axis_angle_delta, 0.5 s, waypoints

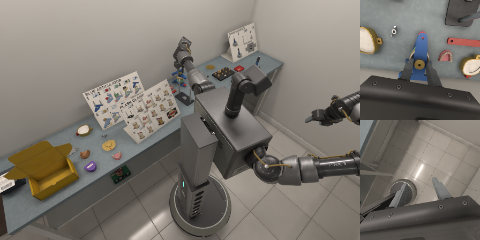R 519 -135 354, 23 34 -91, 82 -57 0, 62. L 193 861 123, 0 0 -100, -99 -16 0, 33. Base. Camera -388 -414 1102, 27 59 -76, 91 -41 0

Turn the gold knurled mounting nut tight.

right position: 0.0 0.0 0.0
left position: 0.0 0.0 0.0; rotation: 0.00 0.00 -1.00 1.0; gripper: 1.8
base: 0.0 0.0 0.0
